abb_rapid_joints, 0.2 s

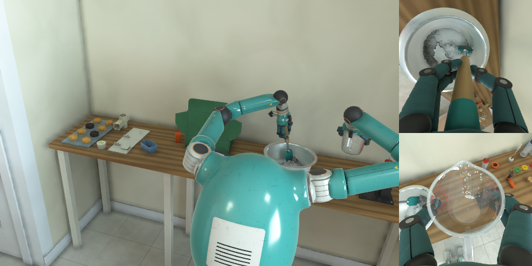R joints 100 105 -48 127 -99 86 -25, 485 -365 321, 68 -19 -71, -27 -96 0, 94, tips 0 -56 146, 12 57 147, -12 54 147. L joints 116 30 -64 67 -95 85 38, 610 -64 217, 28 -22 -93, 86 -37 35, 11, tips 0 15 145, 12 -14 146, -12 -13 146. Torso joints 432. Base. Camera -1079 -153 1027, 85 28 -45, 33 -94 3
T_ROB_R: MoveAbsJ [100.5,105.0,-48.0,127.0,-99.3,85.8,-24.6], vmax, fine, tool0;
T_ROB_R: g_MoveTo 94.2;
T_ROB_R: Set_thumb [0.0,-56.0,145.7];
T_ROB_R: Set_index [11.5,56.5,147.0];
T_ROB_R: Set_middle [-11.5,54.1,146.8];
T_ROB_L: MoveAbsJ [116.2,29.9,-63.6,66.6,-95.1,85.0,38.0], vmax, fine, tool0;
T_ROB_L: g_MoveTo 10.7;
T_ROB_L: Set_thumb [0.0,14.5,144.6];
T_ROB_L: Set_index [11.5,-13.8,146.0];
T_ROB_L: Set_middle [-11.5,-12.8,145.9];
Set_torso [432.5];
Set_base [0.0,0.0,0.0];

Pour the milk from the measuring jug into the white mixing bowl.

T_ROB_R: MoveAbsJ [100.6,105.0,-47.8,127.0,-99.0,86.0,-24.6], vmax, fine, tool0;
T_ROB_R: g_MoveTo 79.4;
T_ROB_R: Set_thumb [0.0,-20.4,141.8];
T_ROB_R: Set_index [11.5,27.6,146.1];
T_ROB_R: Set_middle [-11.5,25.1,144.9];
T_ROB_L: MoveAbsJ [117.8,26.5,-64.6,65.2,-95.1,84.2,16.4], vmax, fine, tool0;
T_ROB_L: g_MoveTo 0.4;
T_ROB_L: Set_thumb [0.0,-15.4,127.6];
T_ROB_L: Set_index [11.5,15.8,128.2];
T_ROB_L: Set_middle [-11.5,9.6,135.5];
Set_base [0.1,-0.1,0.0];
